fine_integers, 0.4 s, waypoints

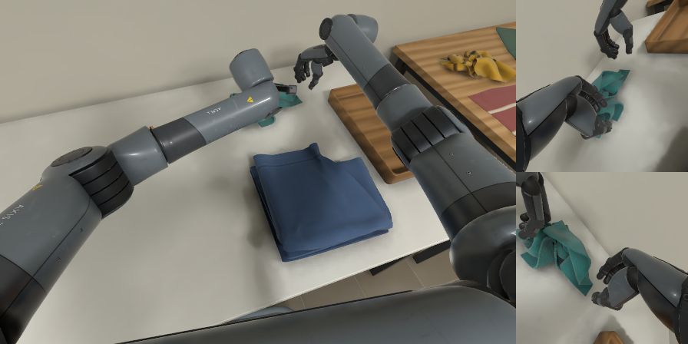R 774 -270 898, 3 2 -100, 86 51 4, 27, tips 17 25 124, 25 68 125, 6 69 125, -15 69 121. L 674 -116 896, 2 -2 -100, -96 28 -2, 27, tips 17 -25 123, 25 -68 124, 6 -69 124, -15 -69 121. Base. Head -9 56. Camera 120 -11 1401, 55 -9 -83, -16 -99 0
77399,-27016,89767,15471,27144,493,2696,1687,2505,12381,2546,6833,12453,560,6869,12458,-1454,6879,12055,67358,-11641,89644,-18885,25087,-402,2688,1665,-2509,12322,2547,-6836,12446,560,-6857,12428,-1452,-6866,12097,0,0,0,-1566,9788

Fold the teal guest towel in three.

77437,-27050,87841,15480,27136,497,2696,1682,2573,12323,2558,6854,12458,560,6832,12395,-1473,6938,12059,67396,-11646,87728,-18883,25088,-406,2732,1671,-2470,12328,2538,-6836,12426,560,-6870,12423,-1476,-6931,12102,3,0,-1,-1562,9769
